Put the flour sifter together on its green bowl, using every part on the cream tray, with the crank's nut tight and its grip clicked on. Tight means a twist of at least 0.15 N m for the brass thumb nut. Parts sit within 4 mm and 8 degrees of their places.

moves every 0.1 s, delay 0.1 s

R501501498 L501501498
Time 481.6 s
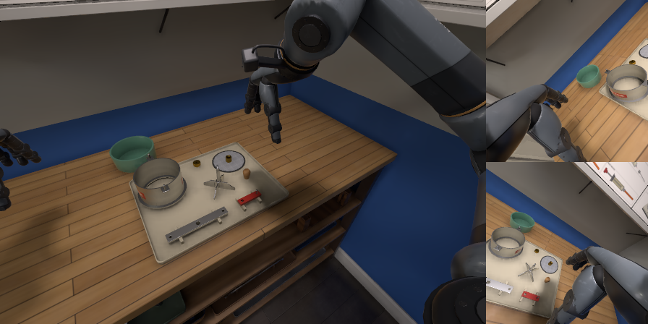C541 R510560348501600500467501595096t517487622i529606624m506607625r482607621e598550303 L397574320500600499532499405096t517513622i529394623m506393625r482393621e375569220

B500500503
L500500498 B500500510
B500500521
B500500533
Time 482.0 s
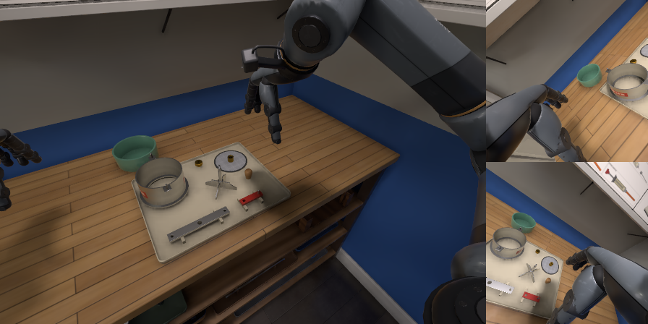C541 R510560348501600500467501595096t517487622i529606624m506607625r482607621e598550303 L397574320500600499532499405096t517513622i529394623m506393625r482393621e375569220

R498500498 L498501497 B500500543
B500500551
L499501497 B500500558
B499500565
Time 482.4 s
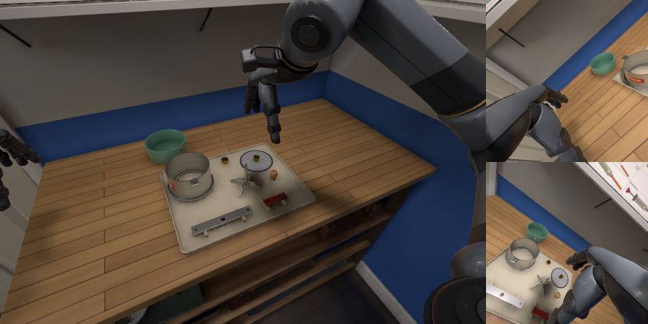C541 R510560348501600500467501595096t517487622i529606624m506607625r482607621e598550304 L397574320500600499533499405096t517513622i529394623m506393625r482393621e375569220

R501501499 B498500574
L499500496 B499500579
B499499579
B499499578
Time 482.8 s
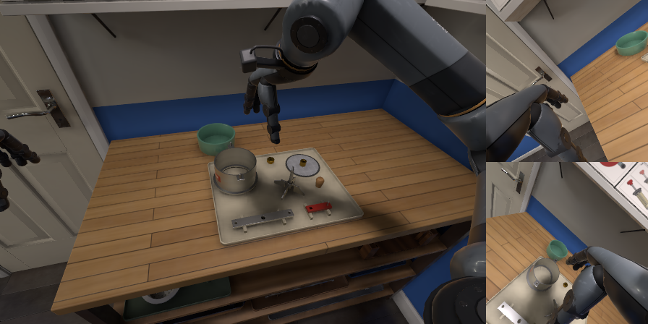C541 R510560348501600500467501595096t517487622i529606624m506607625r482607621e601550301 L397574320500600499533499405096t517513622i529394623m506393625r482393621e375569224

B500499578
B501499577
B502499574
B501499572
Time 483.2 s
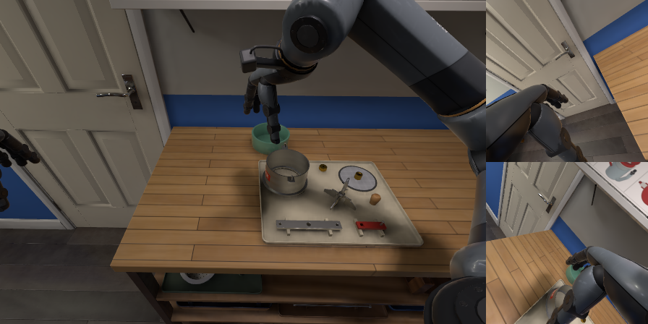C541 R510560348501600500467501595096t517487622i529606624m506607625r482607621e600550301 L397574320500600499532499405096t517513622i529394623m506393625r482393621e375569223

B501499567
B501499559
B500499550
L502500499 B500499543
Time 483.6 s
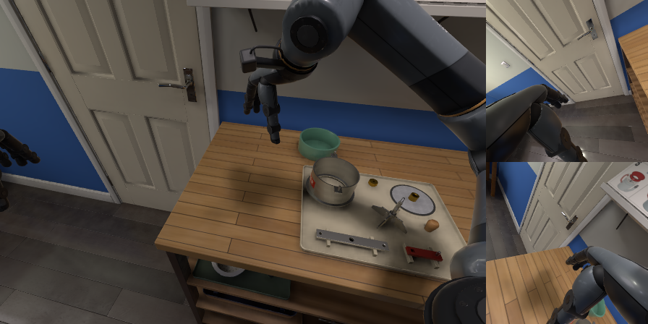C541 R510560348501600500467501595096t517487622i529606623m506607625r482607621e600550302 L397574320500600499532499405096t517513622i529394623m506393625r482393621e376569222

B500499533
R502500499 B500499524
L501501499 B500499513
R503500498 L502500499 B501499502
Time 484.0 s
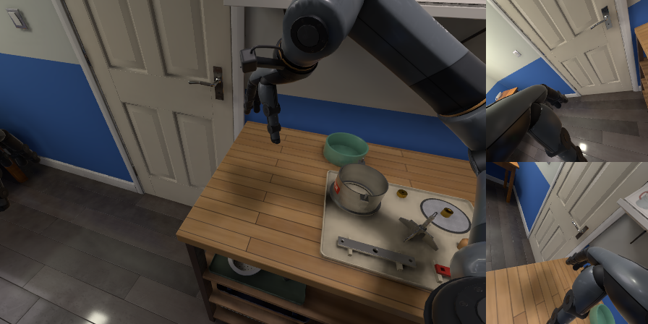C541 R510560348501600500467501595096t517487622i529606623m506607625r482607621e599550303 L397574320500600499532499405096t517513622i529394623m506393625r482393621e375569220

B504499489
B509499476
R502502501 L501501500 B514499463
R503502502 L502502502 B519499454
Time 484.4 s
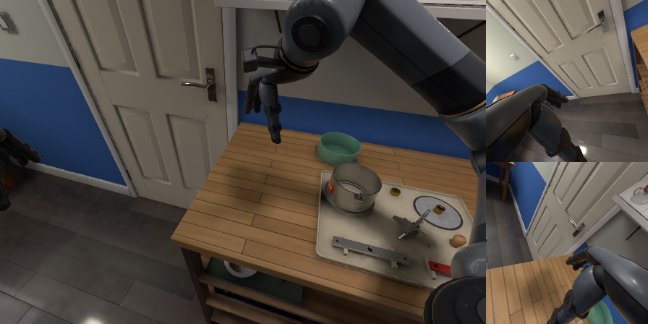C541 R510560348501600500467500595096t517487622i529606623m506607625r482607621e597550305 L397574321500600500532500405096t517513622i529394623m506393625r482393621e375569218

B522498446
R502501499 B525498438
B526498435
B527498433
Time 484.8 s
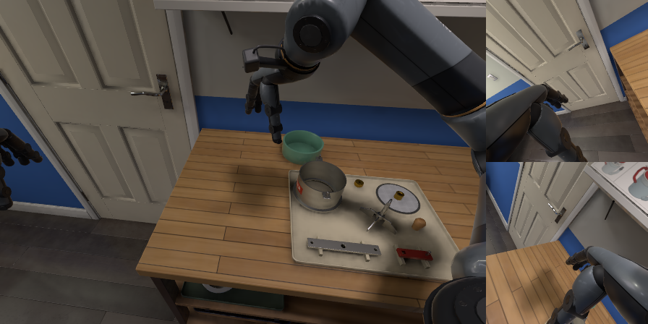C541 R511560348501600500467501595096t517487622i529606623m506607625r482607621e597550304 L398574321500600499532499405096t517513622i529394623m506393625r482393621e376569216

B527498431
L501500498 B526498433
B524498438
B522498445
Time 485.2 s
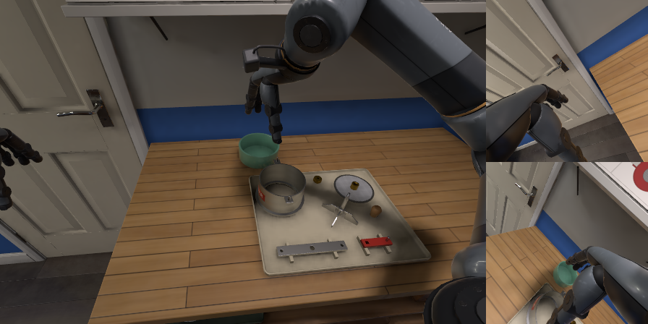C541 R511560348501600499467501595096t517487622i529606623m506607625r482607621e597550304 L398574321500600499532499405096t517513622i529394623m506393625r482393621e376569216

B518499454
L499500497 B513499467
B509499478
R499499496 L498500495 B504499488
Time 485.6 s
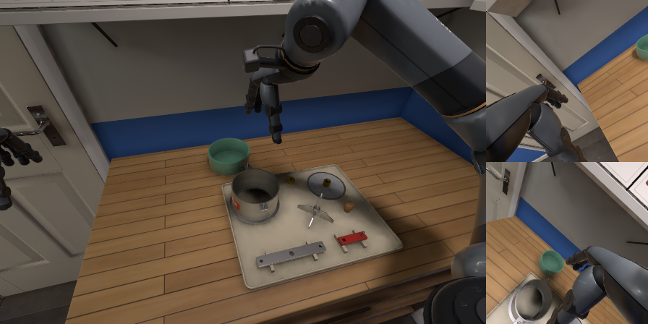C541 R511560348501600499467501595096t517487622i529606623m506607625r482607621e598550303 L398574320500600499532499405096t517513622i529394623m506393625r482393621e375569218

hold
L500500496
hold
hold
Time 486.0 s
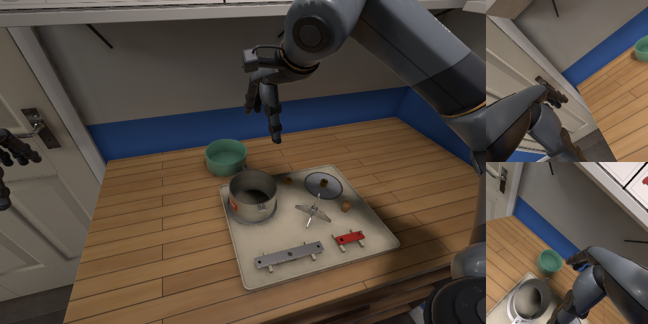C541 R511560348501600500467501595096t517487622i529606623m506607625r482607621e598550304 L397574320500600499532499405096t517513622i529394623m506393625r482393621e375569221

L500501499
hold
hold
hold
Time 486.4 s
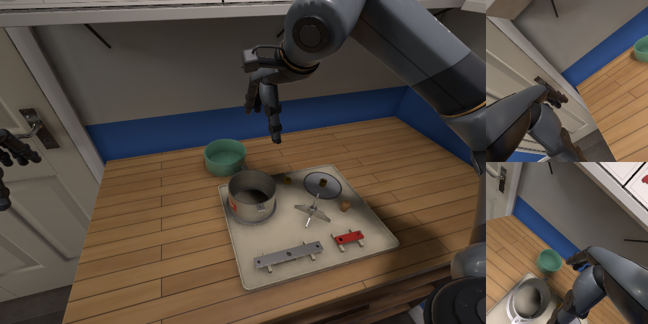C541 R511560348501600500467501595096t517487622i529606623m506607625r482607621e598550303 L397574320500600499532499405096t517513622i529394623m506393625r482393621e375569220

hold
B500500500
R501499499 L501499498
R501494498e494496505 L500494498e501494508
R501488498e494490505 L500488498e501487508
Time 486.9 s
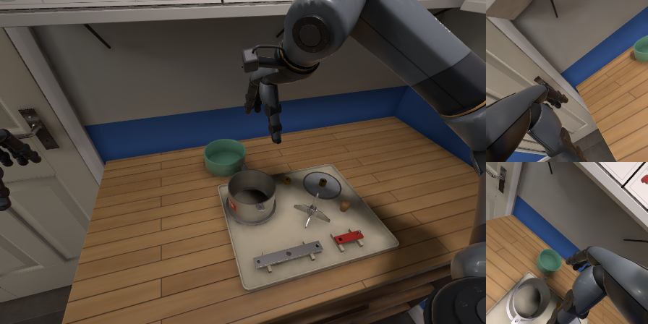C541 R511560348501600500467501595096t517487622i529606623m506607625r482607621e598550303 L397574320500600499532499405096t517513622i529394623m506393625r482393621e375569220

R501483498e494486505 L500483498e501483508
R501479498e493484506 L501478497e501482510
R501478498e492484507 L500478498e501483510
R501482499e493486506 L500483498e502484509
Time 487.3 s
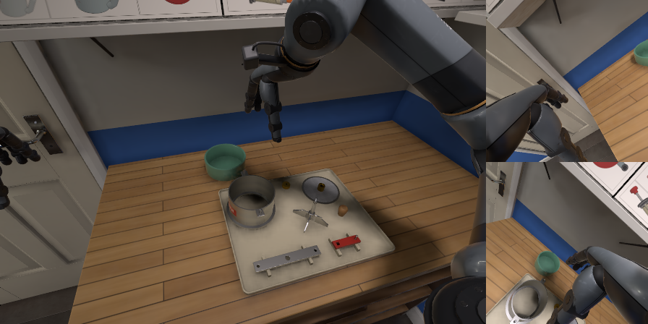C541 R511559348501600500467501595096t517487622i529606623m506607625r482607621e598549303 L397572320500600499532499405096t517513622i529394623m506393625r482393621e375568220

R501483499e494484505 L500483498e502482508
R501480498e494481505 L500479498e501479508
R501480498e494482505 L501480498e501480509
R501482498e494485506 L501483498e501483509
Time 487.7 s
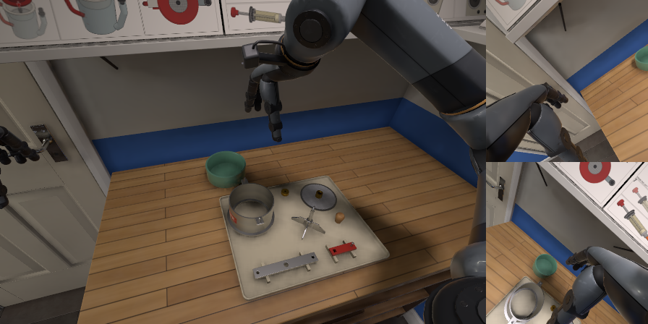C541 R511559348501600500467501595096t517487622i529606623m506607625r482607621e598548303 L397573320500600499532499405096t517513622i529394623m506393625r482393621e375567220

R501483499e494486506 L500483498e502484509
R501481499e494484506 L500481498e502482508
R501480498e494482505 L500480498e501480508
R501481498e494483505 L500481498e501481509
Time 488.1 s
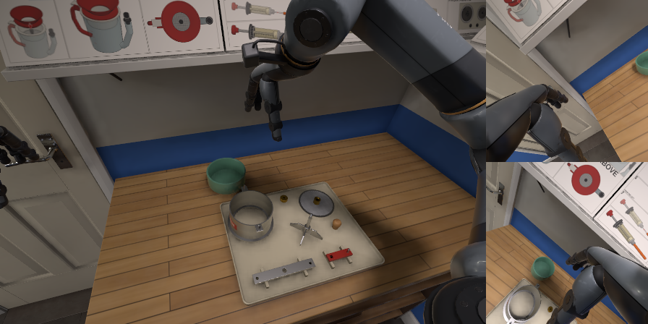C541 R511559348501600500467501595096t517487622i529606623m506607625r482607621e598549303 L397573320500600499533499405096t517513622i529394623m506393625r482393621e375568220

R501482498e494485506 L500482497e501483509
R501483498e493486506 L500483498e502484509
R501481499e494484506 L500481498e502482509
R501480499e494481506 L501480498e501479509
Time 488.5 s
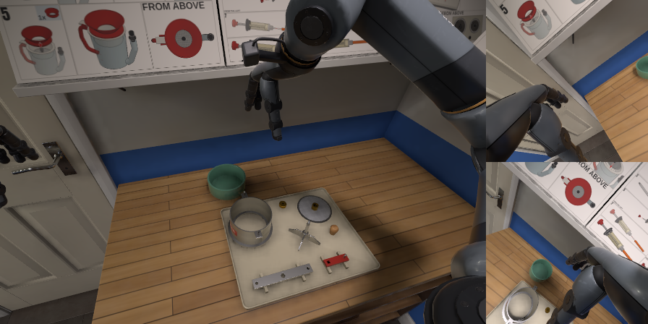C541 R511558348501600500467501595096t517487622i529606623m506607625r482607621e598549303 L397572320500600499532499405096t517513622i529394623m506393625r482393621e375568220

R501481498e494483506 L501482497e501481509
R501483498e494486506 L500483497e502484509
R501481498e494484506 L500481498e502482509
R501481498e494482505 L500481498e501480508
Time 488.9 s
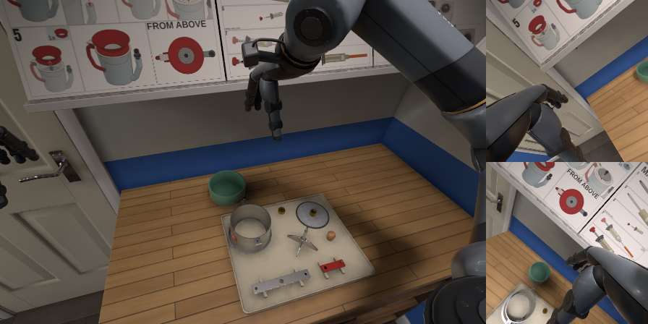C541 R511558348501600500467501595096t517487622i529606623m506607625r482607621e598549303 L397572320500600499533499405096t517513622i529394623m506393625r482393621e375568220

R501484498e494485505 L500484498e501482508
R501490498e495489505 L500490498e502487508
R501495499 L500495498
hold
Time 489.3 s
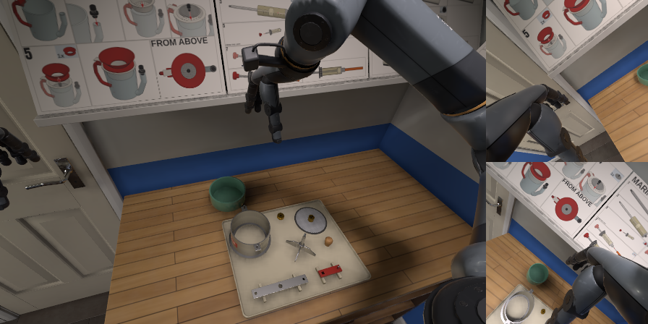C541 R511560347501600500467501595096t517487622i529606623m506607625r482607621e599550303 L397574320500600499532499405096t517513622i529394623m506393625r482393621e375569219

hold
hold
hold
hold
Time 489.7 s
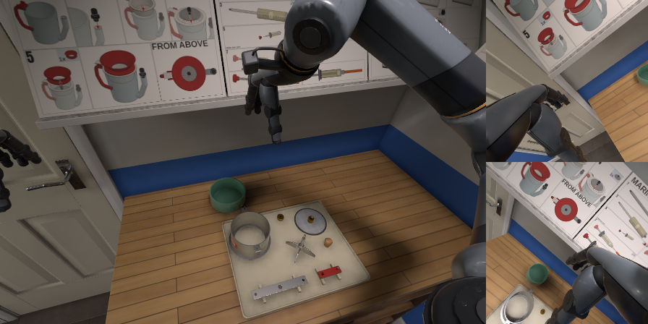C541 R511560348501600500467501595096t517487622i529606623m506607625r482607621e599550302 L397574320500600499532499405096t517513622i529394623m506393625r482393621e375569219

R501500497 L501500497
R498503496499500502500
R493508494497500504500
R488514492494500507500e494507505
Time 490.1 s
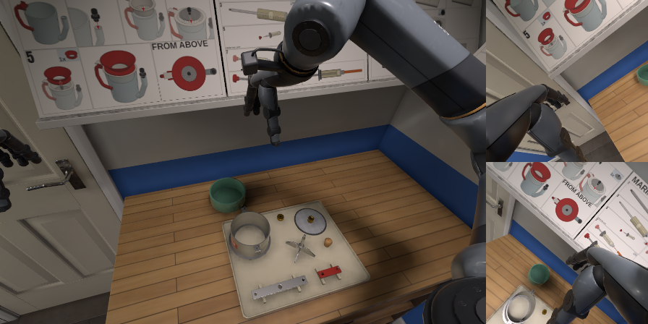C541 R509561347499600498467501595096t517487622i529606623m506607625r482607621e599550303 L398574320500600499533499405096t517513622i529394623m506393625r482393621e375569219

R484518488492501510500e496506504
R480522484489502512500e496509504
R476524479486502515500e496515504
R473525474483504518500e498516502
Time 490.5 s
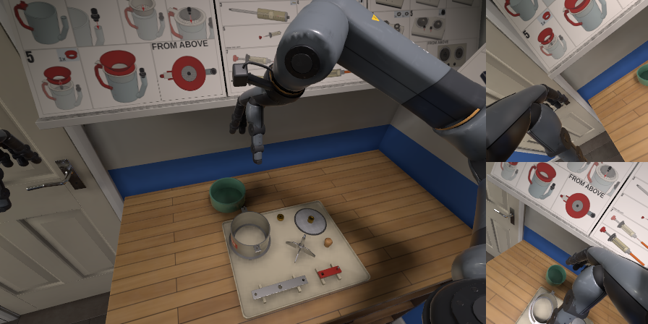C541 R502569342486598487468508594096t517487622i529606623m506607625r482607621e599552302 L398574320500600499532499405096t517513622i529394623m506393625r482393621e375569219

R471527470478506520500e496517502
R470525467473509521500e498518501
R470522464469512522500e498520500
R470518462464515523500e499523498
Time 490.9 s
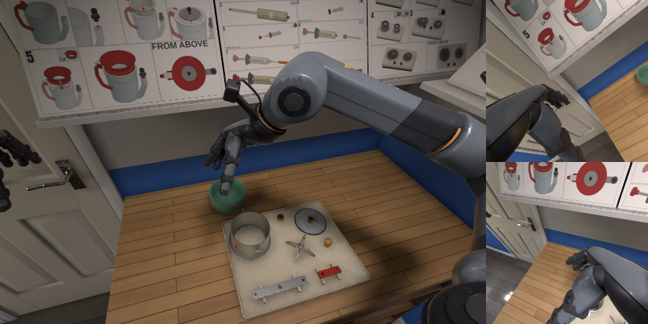C541 R486580327453577456472534590096t517487622i529606623m506607625r482607621e600558301 L398574320500600499532499405096t517513622i529394623m506393625r482393621e375569219

R472514463458519523500e501523496
R474509468453523522500e501523495
R478507475448526521500e501525493
R484507484443529519500e501524491
